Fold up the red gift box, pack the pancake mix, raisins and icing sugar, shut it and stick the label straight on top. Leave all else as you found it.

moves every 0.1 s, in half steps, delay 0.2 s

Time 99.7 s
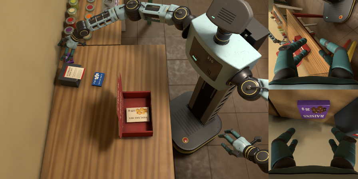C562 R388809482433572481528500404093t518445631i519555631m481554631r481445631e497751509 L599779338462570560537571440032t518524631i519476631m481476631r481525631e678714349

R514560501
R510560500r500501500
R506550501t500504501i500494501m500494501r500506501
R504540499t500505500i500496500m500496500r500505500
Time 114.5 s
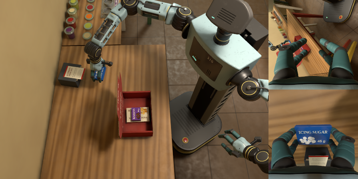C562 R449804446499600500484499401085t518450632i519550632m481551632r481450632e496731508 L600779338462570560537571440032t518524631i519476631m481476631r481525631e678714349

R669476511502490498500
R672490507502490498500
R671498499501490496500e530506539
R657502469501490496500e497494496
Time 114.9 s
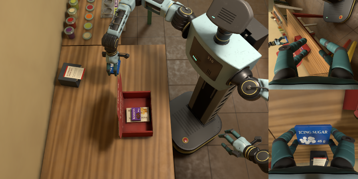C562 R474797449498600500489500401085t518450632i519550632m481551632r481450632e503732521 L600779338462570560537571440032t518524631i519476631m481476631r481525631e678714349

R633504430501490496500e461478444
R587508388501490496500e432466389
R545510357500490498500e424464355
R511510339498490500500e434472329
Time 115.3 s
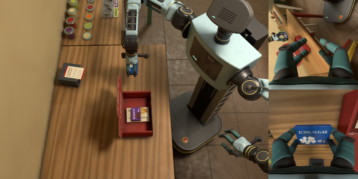C562 R497797443499600501495500400084t518450632i519550632m481551632r481450632e500730516 L600779338462570560537571440032t518524631i519476631m481476631r481525631e678714349

R497510332498490500500e449482326
R492510328496492501500e468492327
R492510328496492499500e485504330
R492510327e501512331
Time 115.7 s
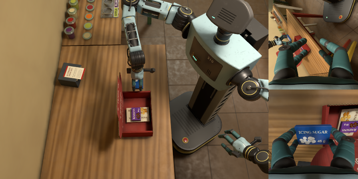C562 R500799419499600502500502400084t518450632i519550632m481551632r481450632e490726488 L599779337462571560538571440032t518524631i519476631m481476631r481525631e678714349

R492510337
R494506379
hold
R501500475
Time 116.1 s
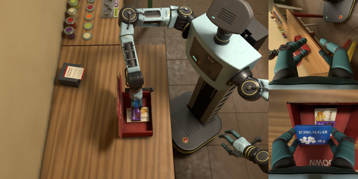C562 R498801392500600501503501400084t518450632i519550632m481551632r481450632e491728463 L600779337462571560538571440032t518524631i519476631m481476631r481525631e678714349

hold
hold
hold
R500500500
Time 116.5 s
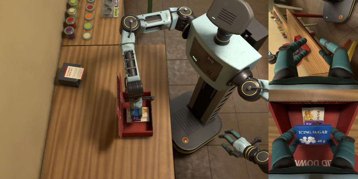C562 R498801386500600500503500400084t518450632i519550632m481551632r481450632e492729461 L600779338462570560537571440032t518524631i519476631m481476631r481525631e678714349

R500502500
R500518502
R501536504
R501552504
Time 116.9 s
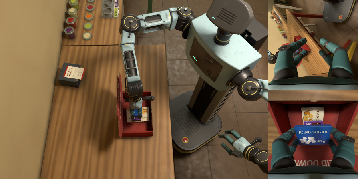C562 R498801386500600500503500400084t518450632i519550632m481551632r481450632e492729461 L600779337462570560537571440032t518524631i519476631m481476631r481525631e678714349

R500556502
R500554502
R500550502
R501540504e502512491
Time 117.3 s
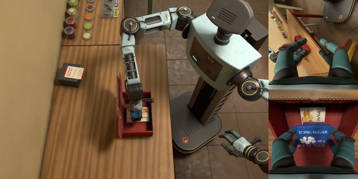C562 R498809386500600500503500400084t518450632i519550632m481551632r481450632e492734459 L600779338462570560537571440032t518524631i519476631m481476631r481525631e678714349

R501530504t500505501i500491501m500490501r500510501e502510489
R500516502t500502500i500497500m500497500r500503500
R500508502t500499500i500501500m500501500r500499500
Rt500497500i500503500m500503500r500497500
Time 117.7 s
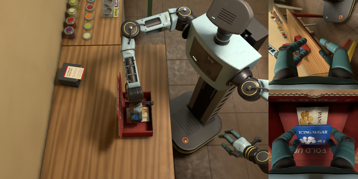C562 R498816386500600500503500400085t518449632i519550632m481551632r481450632e492736458 L600779338462570560537571440032t518524631i519476631m481476631r481525631e678714349

Rt500495500i500505500m500505500r500495500
Rt500493500i500507500m500507500r500493500
Rt500495500i500505500m500505500
hold
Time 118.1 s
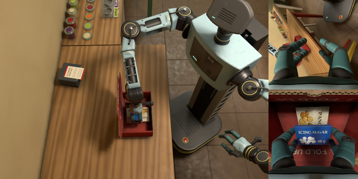C562 R498816386500600500503500400092t518446632i519554632m481554632r481447631e492736458 L600779338462570560537571440032t518524631i519476631m481476631r481525631e678714349

hold
hold
R501480504t500497500i500504500m500504500r500497500
R503458504
R503428504r500497500
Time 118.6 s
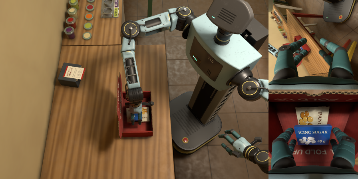C562 R498816386500600500503500400102t518441631i519559632m481559632r481441631e492736458 L600779338462570560537571440032t518524631i519476631m481476631r481525631e678714349

R505410513
R508412555496498499500
R514430607489492496500e485460625
R518446649476484492500
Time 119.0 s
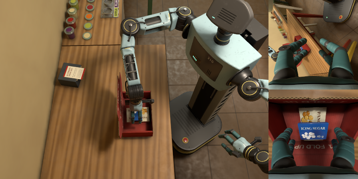C562 R498805387500600499503499400109t518438631i519563632m481563631r481437631e491730463 L600779337462570560537571440032t518524631i519476631m481476631r481525631e678714349

R521454669465474488500
R524456674456468484500
R526458674452466483500
R526460672450464481500
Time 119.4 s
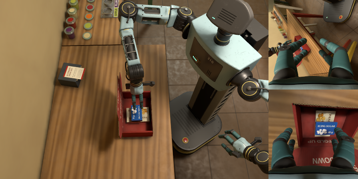C562 R500796408504599486512485402109t518438631i519563632m481563631r481437631e492728496 L600779338462570560537571440032t518524631i519476631m481476631r481525631e678714349

R526462672449464479500
R526460670448464481500
R524460671448464483500e708558634
R524460671448466485500e702558592
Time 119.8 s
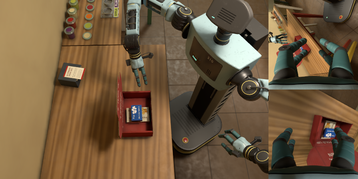C562 R504789435519590462527458414109t518438631i519563632m481563631r481437631e516738534 L600779338462570560537571440032t518524631i519476631m481476631r481525631e678714349

R525460668451468487500
R527460668464476491500
R525462658
R520472616491494498500
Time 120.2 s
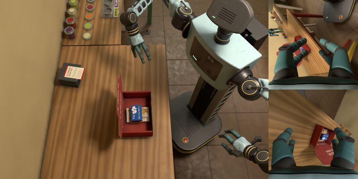C562 R508783462534575443536434434109t518438631i519563632m481563631r481437631e546746547 L600779338462570560537571440032t518524631i519476631m481476631r481525631e678714349

R512484567
hold
hold
hold
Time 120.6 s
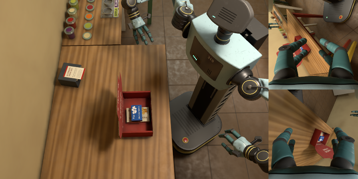C562 R511778479537571440538429441109t518438631i519563632m481563631r481437631e558748547 L600779338462570560537571440032t518524631i519476631m481476631r481525631e678714349

hold
hold
hold
R500500498
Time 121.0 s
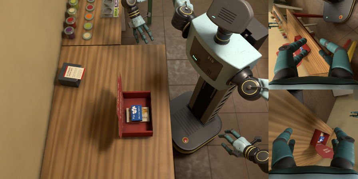C562 R511778480537571440538429440109t518438631i519563632m481563631r481437631e557748547 L600779338462570560537571440032t518524631i519476631m481476631r481525631e678714349

hold
hold
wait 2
B501502497
B502509487
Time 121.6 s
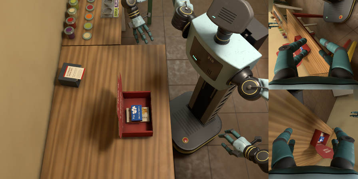C562 R510778479538571440538429440109t518438631i519563632m481563631r481437631e557748547 L600779338462570560537571440032t518524631i519476631m481476631r481525631e678714349

B505519472
B508529456
R504498491 B510537444
B512543435
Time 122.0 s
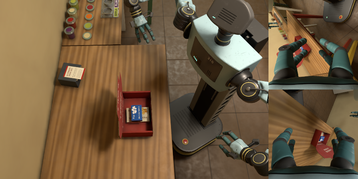C562 R515778480533570437533429438109t518438631i519563632m481563631r481437631e567748544 L594778333466571562533571437032t518524631i519476631m481476631r481525631e673714337

B514547428
B515549425
B515549424
B515547428
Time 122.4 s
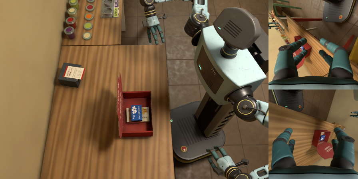C562 R531778477520571432520429432109t518438631i519563632m481563631r481437631e594748530 L578779317479570568520571432032t518524631i519476631m481476631r481525631e656714306

B513543434
B511537444
B508529455
B505520469
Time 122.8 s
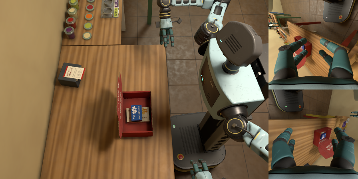C562 R544778471506571430507430429109t518438631i519563632m481563631r481437631e616748511 L559779305493570571506571430032t518524631i519476631m481476631r481525631e634714280

B502510484
hold
hold
hold
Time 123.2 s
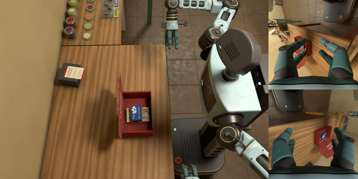C562 R547778470502571429503429429109t518438631i519563632m481563631r481437631e622748505 L553779302497570571502571430032t518524631i519476631m481476631r481525631e626714273

hold
hold
hold
hold
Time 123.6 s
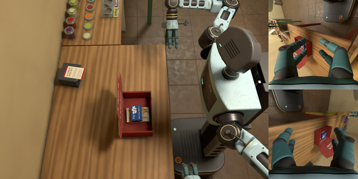C562 R547778470502571429503429429109t518438631i519563632m481563631r481437631e622748505 L553779303497570571502571430032t518524631i519476631m481476631r481525631e626714273

hold
hold
R500496500 L500494500
R500484500e500484500 L500484500e500484500
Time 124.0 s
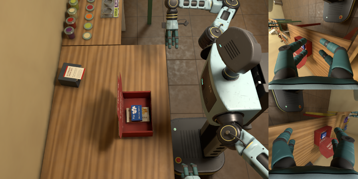C562 R547778470502571429503429429109t518438631i519563632m481563631r481437631e622748505 L553779303497570571502571430032t518524631i519476631m481476631r481525631e626714273

R500468500e500468500 L500468500e500468500
R500450500e500452500 L500452500e500452500
R500436500e500444500 L500438500e502444502
R500432500e500442500 L500434500e502442502
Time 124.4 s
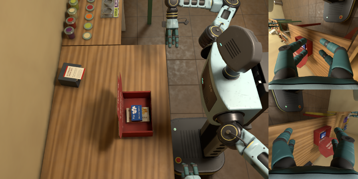C562 R547774470502571429503429429109t518438631i519563632m481563631r481437631e622744505 L553774303497570571502571430032t518524631i519476631m481476631r481525631e626710273

R502434500e500442500 L500434500e502442502
R502442500e500444500 L500442500e500444500
R500446500e500444500 L500444500e500444500
R500444500e500444500 L500444500e500444500
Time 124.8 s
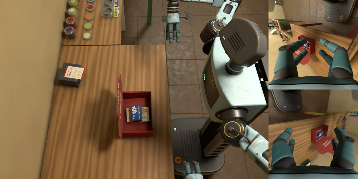C562 R548764470502571429503429429109t518438631i519563632m481563631r481437631e622735505 L553764303497571571502571429032t518524631i519476631m481476631r481525631e627701273

R500444500e500444500 L500444500e500444500
R500444500e500444500 L500444500e500444500
R500446500e500444500 L502444500e500444500
R500446500e500442500 L502444500e500444500
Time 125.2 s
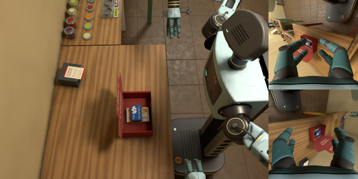C562 R547755470502571429503429429109t518438631i519563632m481563631r481437631e622726505 L553755303497570571502571430032t518524631i519476631m481476631r481525631e627692273

R500450500e500444500 L500450500e498444498
R500462500e502450500 L500462500e495450497
hold
hold
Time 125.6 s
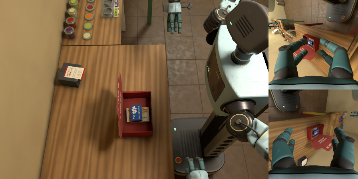C562 R547747470502571429503429429109t518438631i519563632m481563631r481437631e622719505 L553748303497570571502571430032t518524631i519476631m481476631r481525631e627685273

hold
hold
R472500481t500503500i500496500m500496500r500504500 L459510520499508506500
R444502462499502496500t500503501i500495502m500495502r500505502 L418524538499516514500
R419506446496514480500t500503500i500497500m500497500r500504500 L385532550497534529500
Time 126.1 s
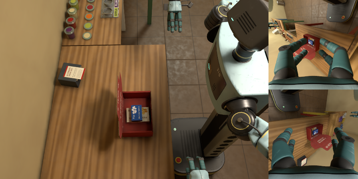C562 R547746470502571429503429429109t518438631i519563632m481563631r481437631e621715506 L553746303497570571502571430032t518524631i519476631m481476631r481525631e625682272

R405508440495528462500t500509499i500492499m500491499r500509499 L375534552498548543500
R401508439492540447500t500501500i500499500m500499500r500502500 L376534554496558554500
R405508438491544441500t500505501i500492501m500492501r500508501 L382532555497562558500
R409508440491546439500t500504499i500493499m500497499r500503499 L386532554495564560500
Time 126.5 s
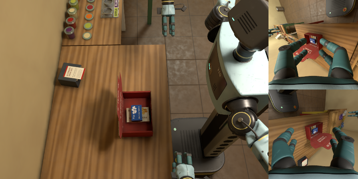C562 R537746464504570428493429430098t518443632i519557632m481557632r481443632e611712511 L539750309499571570483569430032t518524631i519476631m481476631r481525631e612689264

R411508439491548439500t500509499i500492499m500492499r500508499 L388530553495564560500
R409508440493548438500t500509499i500493499m500492499r500508499 L388530553495566562500
R407508438493548438500t500502500i500498500m500497500r500503500 L388530553495566562500
R407510438491548439500t500506500i500491500m500491500r500510500 L386532554495566562500
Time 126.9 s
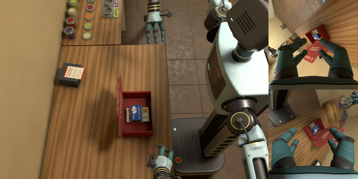C562 R520748453509563423449437442081t518452631i519548632m481550632r481451631e587706515 L518756318502573569436553445032t518524631i519476631m481476631r481525631e587705260

R409508438491548439500m500491500r500509500 L388532553495564560500
R411508439490548437500t500501500i500501500m500500499r500501500e400490476 L388532555495564560500
R411508439490548437500t500505500i500495500m500495500r500505500e403488469 L391534557497562558500t500501500i500499500m500499500e424534541
R411508439490548437500i500496500m500496500 L394550567496546543500e393546569
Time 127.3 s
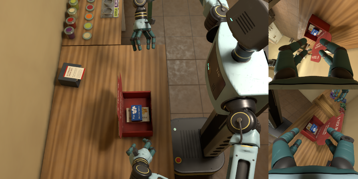C562 R505749443510557418418458461067t519458631i519541632m481541632r481460631e569704513 L500762326502575566407527473032t518524631i519476631m481476631r481525631e568716265

R411508439493548440500t500512500i500490499m500489500r500510500 L401566571
R411508437494542448500t500511500i500489499m500489500r500506500e417518457 L431556558498512511500e432540560
R415512435494534458500t500504499i500495499m500495499r500506499e422532454 L464536535e460522538
R423520427495522474500t500504500i500496500m500496500r500505500e425546449 L488514514499500504500
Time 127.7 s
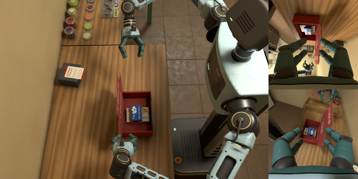C562 R491751433508550414402489485054t519466631i519535631m481535631r481465631e555703506 L483770337502576565400505497034t518525631i519475631m481475631r481525631e553723276

R439524424t500505500i500495500m500495500r500505500e429546446
R460520440t500505500r500505500e450534459
R479512465t500504500i500495500m500495500r500504500e471520475
Rt500503499i500495499m500495499r500505499e490510490
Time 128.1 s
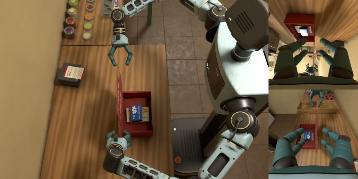C562 R480753423505547412400503496042t519471631i519530631m481530631r481471631e546708501 L480773340501577564400504498034t518525631i519475631m481475631r481525631e551724277

R500502498t500500501i500499500m500499500r500501500
Rt500500501i500499500r500501500
hold
hold
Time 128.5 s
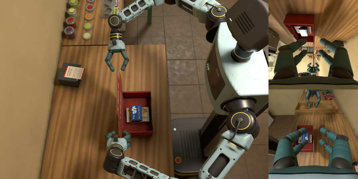C562 R477755419504547412400503497034t519475631i519525631m481525631r481475631e543711498 L480773339501577564400503497034t518525631i519475631m481475631r481525631e551724277

Rt500500499
L502498500
R504498499 L504496501
hold
hold
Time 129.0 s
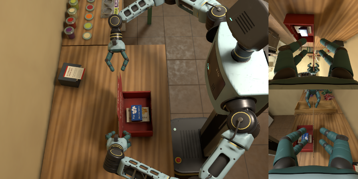C562 R477755419504547412400503497034t519475631i519525631m481525631r481475631e543711498 L480773339501577564400503497034t518525631i519475631m481475631r481525631e551724277

hold
R502498500
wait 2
R505506485t500502500i500496499m500496499r500504499 L504512511
R507514470t500506499i500490498m500489498r500510498e492522489 L504526524t500499500i500501500
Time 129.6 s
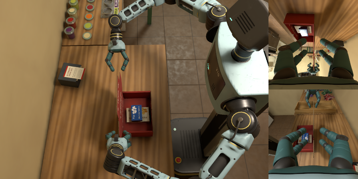C562 R477755419504547412400503497034t519475631i519525631m481525631r481475631e543711498 L480773340501577564400503497034t518525631i519475631m481475631r481525631e551724277

R509522460t500503500i500495499m500495499r500505499e492528487 L506540531500500502500t500493499i500510498m500510498r500490498
R508522456498500502500t500510498i500486496m500485496r500515496e491534485 L505544536t500495500i500505500m500504500r500496500
R508522458t500501500i500498500m500497500r500502500e491528485 L505544536t500496500i500504500m500504500r500496500
R509522460t500508497i500488496m500487496r500512496 L507542535500500502500t500497499i500505499m500504499r500496499
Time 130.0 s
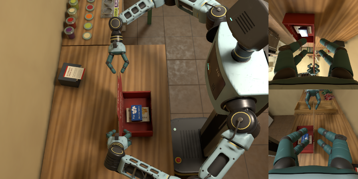C562 R478757414504547412400503497023t519479630i519518630m481519630r481482630e542714496 L480777343501577564400503497026t518522631i519479631m481479630r481521630e550726279

R509516470500500502500t500499501i500503502m500502502r500498502 L507530525t500489496i500517494m500517494r500483494
Rt500507498i500491497m500491497r500509497 Lt500498500i500503500m500502500r500498500
Rt500514495i500481491m500481490r500519491 Lt500492498i500513496m500512496r500488496
Rt500518492i500476487m500476486r500524486 Lt500486494i500520489m500520490r500480490
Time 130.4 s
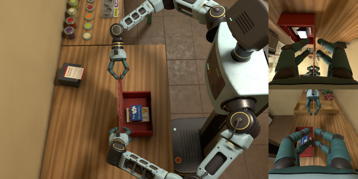C562 R478761408504547412400502497011t519484629i519511628m481511629r481489628e541717495 L480783348500576565400502497009t518514629i519489628m481488628r481512628e550729281

Rt500494504i500511505m500510504r500491504 Lt500484493i500522488m500522489r500478489
Rt500494503i500506504m500504503r500496503 Lt500506503i500493504m500492504r500507503
Rt500503499i500493498m500492497r500509497 Lt500500501i500503500m500502500r500496499
Rt500514493i500478488m500478488r500523488 Lt500492497i500515493m500514494r500484493
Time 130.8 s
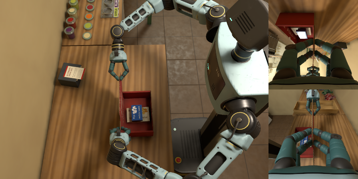C562 R479761408503547412400502497003t519489629i519508628m481509628r481490629e541717495 L481784348500576565400502497000t518509628i519495627m481494627r481508627e550729281

Rt500514493i500479488m500479488r500522488 Lt500486493i500521488m500520489r500478488
Rt500508497i500487493m500485493r500516492 Lt500491495i500516491m500514492r500483491
Rt500506498i500490495m500488494r500513493 Lt500494497i500511494m500510495r500488494
Rt500504499i500492497m500490496r500511495 Lt500496499i500508496m500507497r500491496
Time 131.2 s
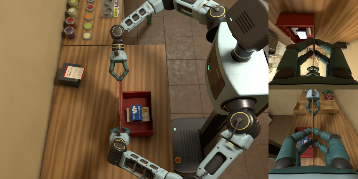C562 R479761408504547412400502497000t519491628i519505628m481506628r481492629e541717495 L481784348500576565400502497000t518509628i519495628m481494628r481508628e550729281

Rt500503499i500495498m500493497r500508496 Lt500497500i500507497m500505498r500492497
Rt500502499i500496498m500494497r500507497 L502498502t500497499i500506497r500493497
R502500502t500505498i500491495m500489494r500512494 Lt500493497i500511494m500511495r500487494
Rt500513494i500480488m500479487r500523486 Lt500486492i500522486m500521487r500477486
Rt500517491i500475483m500474482r500528481 Lt500484491i500525483m500524484r500474483
Lr500474483
R506500501500500508500
R513500502499500527500i500476484m500474483
R523502502499500547500
R527504503499500561500
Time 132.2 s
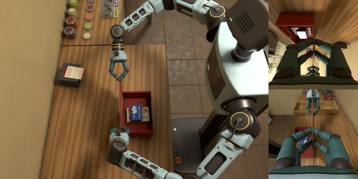C562 R479761408503547412400500497000t519492628i519505628m481505628r481493629e542717496 L481784348500576565400502497000t518508628i519495628m481494628r481507628e550729281

R531506502499500569500
R529510503499500571500
R529512503499500573500
R527516501499500573500t500514492i500474482m500476483r500529480
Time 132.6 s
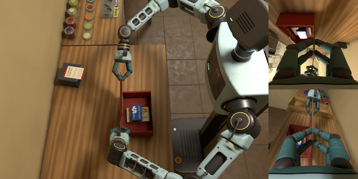C562 R482761408488544411405469498000t519492628i519505628m481505628r481492629e550719502 L481784349500576565400502497000t518508628i519496628m481494628r481507628e550729281

R525520501499500573500
R523522502499500571500
R522524500499500571500
R520526500499500571500e562582493
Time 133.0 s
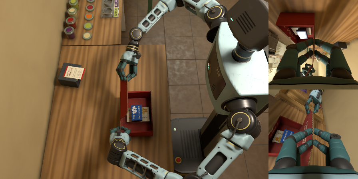C562 R485763408473537411421439498000t519493628i519505628m481505628r481492629e557722505 L481784348500576565400502497000t518508628i519495628m481494628r481507628e549729281

R516528499499500573500e569600479
R514528499499500573500e577614463
R510530500499500573500e581622444
R509530502499502571500e578620428
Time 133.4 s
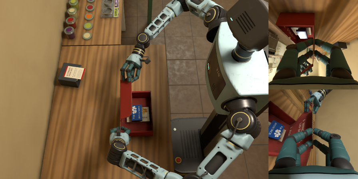C562 R488766408462523410450413499000t519493628i519505628m481505628r481492628e566733505 L481784348500576565400502497000t518508628i519495628m481494628r481507628e549729281

R507532503497502572500e570610418
R505532503497504572500
R500534502497502572500
R498532500499502571500
